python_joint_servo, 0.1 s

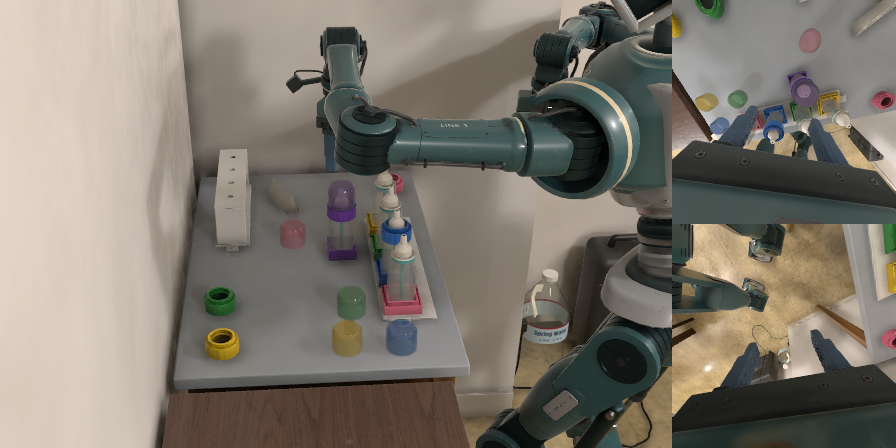R joints 84 29 -82 137 -90 97 163, 263 -72 192, 1 1 -100, 83 56 1, 72. L joints 97 55 -88 98 -85 97 -116, 473 277 243, 0 0 -100, 34 -94 0, 72. Torso joints 411. Base. Camera -528 1349 962, 59 -63 -51, -73 -69 0
right.servo_j([1.473, 0.514, -1.425, 2.384, -1.568, 1.696, 2.844])
right.gripper.move(0.072)
left.servo_j([1.699, 0.952, -1.539, 1.711, -1.478, 1.690, -2.032])
left.gripper.move(0.072)
torso.move(0.411)
base.move(0.000, 0.000, 0.000)

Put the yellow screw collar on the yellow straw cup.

right.servo_j([1.472, 0.514, -1.427, 2.384, -1.570, 1.696, 2.845])
left.servo_j([1.678, 1.081, -1.589, 1.704, -1.512, 1.634, -2.026])
